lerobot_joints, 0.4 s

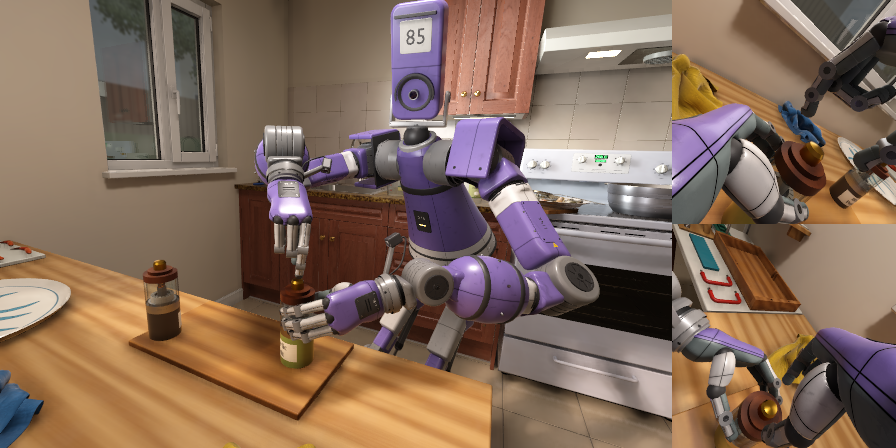R joints 108 6 -65 72 71 -70 -1, 582 133 189, 1 2 -100, 47 88 2, 32, tips 15 14 125, 15 79 126, 6 43 74, -10 40 66. L joints 44 43 -23 109 40 -26 83, 583 139 112, 37 -86 -34, -92 -39 -1, 51, tips 16 -12 124, 22 -77 125, 5 -79 126, -12 -77 122. Torso joints 372. Base. Camera 871 561 368, -64 -74 -21, -76 65 3
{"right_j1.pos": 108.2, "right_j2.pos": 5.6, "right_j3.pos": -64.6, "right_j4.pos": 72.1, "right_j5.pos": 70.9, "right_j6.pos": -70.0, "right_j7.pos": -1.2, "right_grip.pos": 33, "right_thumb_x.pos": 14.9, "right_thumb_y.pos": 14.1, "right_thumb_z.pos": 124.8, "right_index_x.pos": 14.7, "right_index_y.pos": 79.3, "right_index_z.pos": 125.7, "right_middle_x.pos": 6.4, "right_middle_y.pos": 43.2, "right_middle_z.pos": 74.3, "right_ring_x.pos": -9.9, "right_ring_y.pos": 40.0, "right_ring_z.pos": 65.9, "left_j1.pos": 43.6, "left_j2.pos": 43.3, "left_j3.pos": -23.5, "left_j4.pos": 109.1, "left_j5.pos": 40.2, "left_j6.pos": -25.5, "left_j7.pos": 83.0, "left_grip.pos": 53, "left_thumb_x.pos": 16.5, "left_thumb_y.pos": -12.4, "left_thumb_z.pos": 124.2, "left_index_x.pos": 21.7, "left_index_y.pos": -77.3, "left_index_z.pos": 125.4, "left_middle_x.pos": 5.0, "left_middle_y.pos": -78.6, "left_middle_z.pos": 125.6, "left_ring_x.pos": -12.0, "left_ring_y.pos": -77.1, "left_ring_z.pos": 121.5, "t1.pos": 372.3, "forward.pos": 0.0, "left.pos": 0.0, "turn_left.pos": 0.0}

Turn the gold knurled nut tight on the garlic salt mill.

{"right_j1.pos": 108.3, "right_j2.pos": 5.3, "right_j3.pos": -64.6, "right_j4.pos": 71.2, "right_j5.pos": 71.0, "right_j6.pos": -69.9, "right_j7.pos": -1.8, "right_grip.pos": 38, "right_thumb_x.pos": 14.9, "right_thumb_y.pos": 8.6, "right_thumb_z.pos": 125.3, "right_index_x.pos": 16.7, "right_index_y.pos": 86.3, "right_index_z.pos": 126.2, "right_middle_x.pos": 5.9, "right_middle_y.pos": 44.7, "right_middle_z.pos": 84.3, "right_ring_x.pos": -9.9, "right_ring_y.pos": 40.0, "right_ring_z.pos": 66.1, "left_j1.pos": 43.5, "left_j2.pos": 43.0, "left_j3.pos": -23.8, "left_j4.pos": 108.6, "left_j5.pos": 40.1, "left_j6.pos": -25.7, "left_j7.pos": 82.9, "left_grip.pos": 38, "left_thumb_x.pos": 17.1, "left_thumb_y.pos": -56.4, "left_thumb_z.pos": 110.3, "left_index_x.pos": 20.2, "left_index_y.pos": -52.9, "left_index_z.pos": 119.3, "left_middle_x.pos": 5.2, "left_middle_y.pos": -65.6, "left_middle_z.pos": 123.3, "left_ring_x.pos": -11.8, "left_ring_y.pos": -72.1, "left_ring_z.pos": 121.2, "t1.pos": 372.1, "forward.pos": 0.0, "left.pos": -0.2, "turn_left.pos": 0.0}
